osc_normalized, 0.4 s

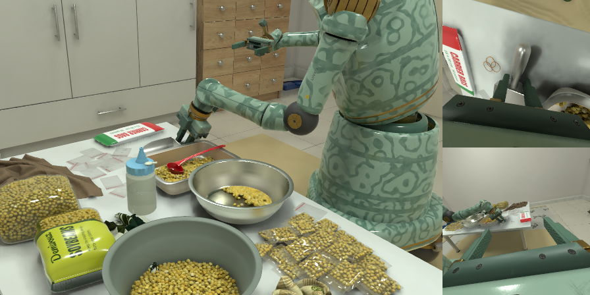R 470 -428 243, 59 80 -7, 81 -59 2, 110. L 634 78 23, 43 -13 -89, -66 64 -41, 30. Camera 393 1298 559, 9 -91 -40, -99 -11 3

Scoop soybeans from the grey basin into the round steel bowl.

[0.000, 0.000, 0.000, 0.000, 0.000, 0.000, -1.00, 0.000, 0.001, 0.023, 0.000, 0.000, 0.000, 1.00]
